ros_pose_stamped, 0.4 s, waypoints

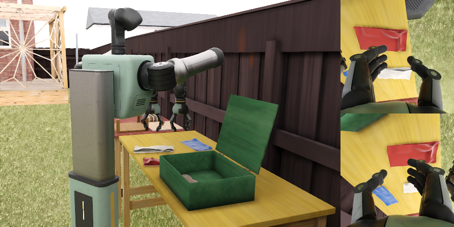R 504 -49 220, 1 -1 -100, -59 81 -1, 46, tips 0 -33 145, 23 31 147, 0 31 147, -23 31 147. L 414 88 218, 0 0 -100, -59 81 0, 46, tips 0 32 145, 23 -31 147, 0 -31 146, -23 -31 147. Base. Camera -1014 -1033 634, 81 56 -18, 57 -82 1
right_pose: {position: {x: 0.5039, y: -0.0488, z: 0.2202}, orientation: {x: -0.312, y: 0.950, z: -0.004, w: 0.002}}
right_gripper: {position: 0.0459}
right_thumb: {thumb_x: 0.0000, thumb_y: -0.0328, thumb_z: 0.1450}
right_index: {index_x: 0.0230, index_y: 0.0310, index_z: 0.1465}
right_middle: {middle_x: 0.0000, middle_y: 0.0308, middle_z: 0.1466}
right_ring: {ring_x: -0.0230, ring_y: 0.0307, ring_z: 0.1467}
left_pose: {position: {x: 0.4144, y: 0.0876, z: 0.2181}, orientation: {x: -0.310, y: 0.951, z: 0.001, w: 0.001}}
left_gripper: {position: 0.0456}
left_thumb: {thumb_x: 0.0000, thumb_y: 0.0324, thumb_z: 0.1450}
left_index: {index_x: 0.0230, index_y: -0.0308, index_z: 0.1466}
left_middle: {middle_x: 0.0000, middle_y: -0.0308, middle_z: 0.1464}
left_ring: {ring_x: -0.0230, ring_y: -0.0309, ring_z: 0.1468}
base: {forward: 0.0000, left: 0.0000, turn_left: 0.000}

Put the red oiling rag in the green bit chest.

right_pose: {position: {x: 0.5042, y: -0.0508, z: 0.2200}, orientation: {x: -0.311, y: 0.950, z: -0.002, w: 0.003}}
right_gripper: {position: 0.0462}
right_thumb: {thumb_x: 0.0000, thumb_y: -0.0327, thumb_z: 0.1451}
right_index: {index_x: 0.0230, index_y: 0.0306, index_z: 0.1469}
right_middle: {middle_x: 0.0000, middle_y: 0.0312, middle_z: 0.1467}
right_ring: {ring_x: -0.0230, ring_y: 0.0313, ring_z: 0.1467}
left_pose: {position: {x: 0.4147, y: 0.0857, z: 0.2181}, orientation: {x: -0.310, y: 0.951, z: 0.002, w: 0.001}}
left_gripper: {position: 0.0454}
left_thumb: {thumb_x: 0.0000, thumb_y: 0.0324, thumb_z: 0.1451}
left_index: {index_x: 0.0230, index_y: -0.0305, index_z: 0.1467}
left_middle: {middle_x: 0.0000, middle_y: -0.0304, middle_z: 0.1466}
left_ring: {ring_x: -0.0230, ring_y: -0.0305, ring_z: 0.1470}
base: {forward: 0.0021, left: 0.0039, turn_left: 0.026}
